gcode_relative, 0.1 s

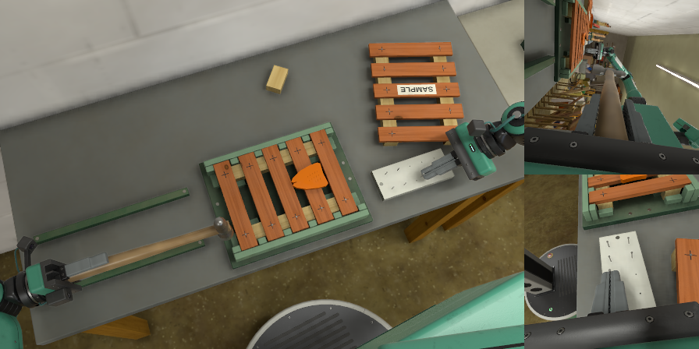R 366 -358 50, 10 75 -65, 99 -14 0, 0. L 472 313 143, -13 -99 8, 1 8 100, 32. Base. Camera 198 132 1060, 30 -16 -94, -45 -89 0

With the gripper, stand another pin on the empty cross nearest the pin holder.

T1 G91 G1 X0.0 Y1.2 Z-3.9 A0.0 B0.0 C0.0 S0.1
T2 G91 G1 X0.0 Y0.0 Z0.0 A0.0 B0.0 C0.0 S0.3
